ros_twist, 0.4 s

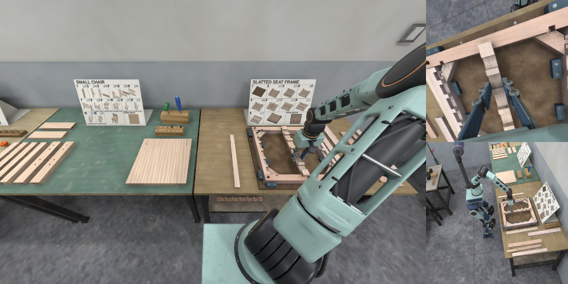R 431 -317 72, 1 -17 -99, 0 99 -17, 29. Base. Head 0 49. Camera -2 135 688, 66 0 -75, 0 -100 0

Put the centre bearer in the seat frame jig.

twist: {linear: {x: 0.000, y: -0.012, z: -0.039}, angular: {x: 0.39, y: 0.01, z: 0.01}}
gripper: {position: 0.020}
cmd_vel: {linear: {x: 0.000, y: 0.000}, angular: {z: 0.000}}
head: {pan: 0.00, tilt: 0.00}
